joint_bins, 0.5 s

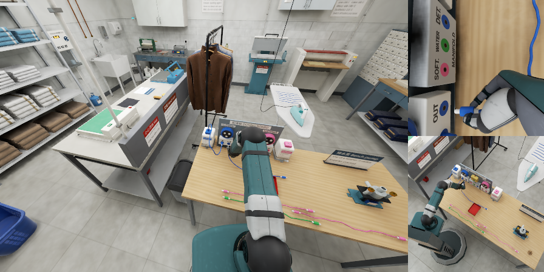R joints 8 66 87 -8 142, 737 -82 884, 88 26 -39, -24 -47 -85, 5, tips 16 33 124, 15 60 126, 7 45 63. Torso joints 769. Base. Camera 23 167 1726, 72 -5 -69, -7 -100 0

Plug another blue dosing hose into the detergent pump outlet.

128 129 126 129 128 0 128 128 128 128 128 128 128 128 128 128 128 128 128
